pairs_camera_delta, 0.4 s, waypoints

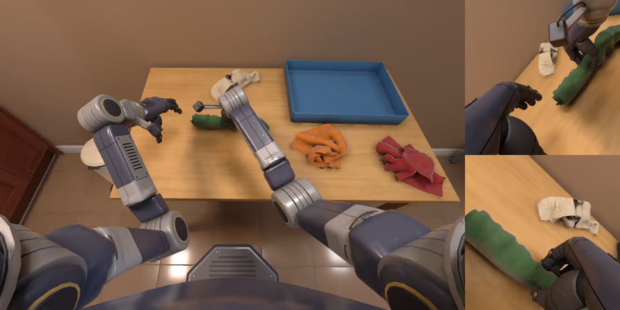R -17 -125 791, 0 54 84, -5 -84 54, 11, tips 17 36 123, 21 63 125, 4 62 124, -12 61 122, -28 63 109. L -206 -98 667, 6 38 92, -42 85 -32, 96, tips 15 12 123, 21 -106 124, 4 -107 125, -13 -107 122, -28 -104 102. Base. Head 0 60. Camera 1522, 0 -50 -87

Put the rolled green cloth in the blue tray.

R: position x=+0 y=-6 z=-12 rotation rx=-2.8 ry=+0.8 rz=+0.5 grip=-11 thumb thumb_x=+0 thumb_y=+16 thumb_z=-6 index index_x=+0 index_y=-11 index_z=-4 middle middle_x=+0 middle_y=-3 middle_z=-1 ring ring_x=+0 ring_y=-2 ring_z=+0 little little_x=+0 little_y=-1 little_z=+0 | L: position x=+0 y=+0 z=+0 thumb thumb_x=+0 thumb_y=+0 thumb_z=+0 index index_x=+0 index_y=-1 index_z=+1 middle middle_x=+0 middle_y=+0 middle_z=+0 ring ring_x=+0 ring_y=+0 ring_z=+0 little little_x=+0 little_y=+0 little_z=+0 | base forward=+0 left=+0 turn_left=+0.0
